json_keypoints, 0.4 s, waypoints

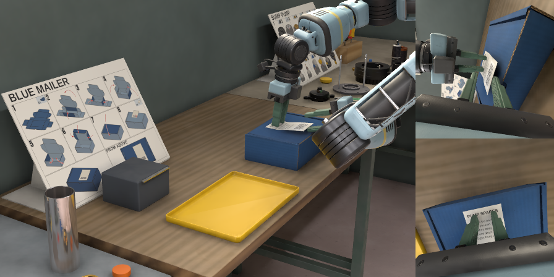R 552 54 868, 14 1 -99, 3 -100 0, 26. L 454 54 881, 96 3 -26, -26 -1 -97, 30. Base. Camera -187 1602 1436, 50 -79 -34, -85 -53 0
{"right": {"points": [535.8, 53.4, 987.0, 551.6, 77.6, 868.2, 553.1, 31.4, 868.0]}, "left": {"points": [338.5, 50.9, 912.3, 447.8, 53.7, 856.8, 460.8, 54.2, 905.1]}, "base": [0.0, 0.0, 0.000]}

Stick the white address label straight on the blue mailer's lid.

{"right": {"points": [512.6, 52.1, 1000.5, 528.3, 76.3, 881.8, 529.8, 30.4, 881.5]}, "left": {"points": [298.4, 98.5, 939.0, 407.5, 101.3, 883.4, 420.7, 101.9, 931.7]}}
